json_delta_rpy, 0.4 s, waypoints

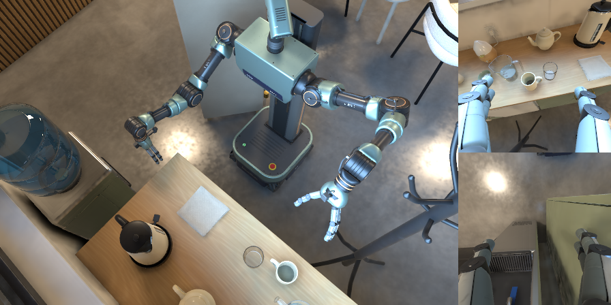R 664 -250 862, 3 -1 -100, 2 100 -1, 126, tips 0 -75 146, 12 74 147, -12 74 147. L 525 543 1236, 74 -4 -67, -20 -97 -16, 126, tips 0 75 145, 12 -74 147, -12 -74 147. Camera 861 577 2425, -26 -31 -92, -67 74 -6

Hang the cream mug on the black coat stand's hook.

{"right": {"position": {"x": 0.7, "y": 0.0, "z": -40.7}}, "left": {"position": {"x": -0.1, "y": 0.1, "z": -40.7}}}
